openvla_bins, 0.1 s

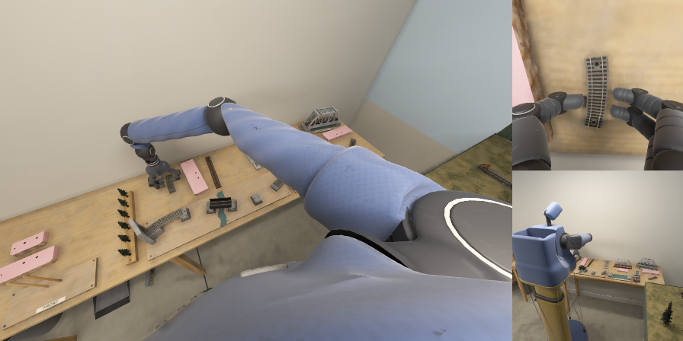R -503 70 983, 0 61 79, -89 35 -27, 40, tips 0 -32 159, 15 31 161, -15 30 160. Base. Head -21 52. Camera 836, 0 -61 -79

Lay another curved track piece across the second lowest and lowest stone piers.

128 130 130 128 128 128 67 128 128 128 128 128 128 128 128 128 128 128 128 128 128
